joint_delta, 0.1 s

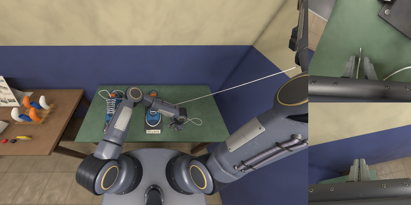R joints -15 16 -40 52 -47 93 -115, 397 -566 587, -9 -64 -77, -99 14 0, 3. L joints -17 90 43 83 -80 63 32, 364 -170 19, 0 0 -100, 89 46 0, 20. Torso joints 578. Base. Head 0 54. Camera 46 -2 802, 59 0 -81, 0 -100 0

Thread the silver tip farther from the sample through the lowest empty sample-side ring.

R500500500500500500500497 L500506494496495493500500
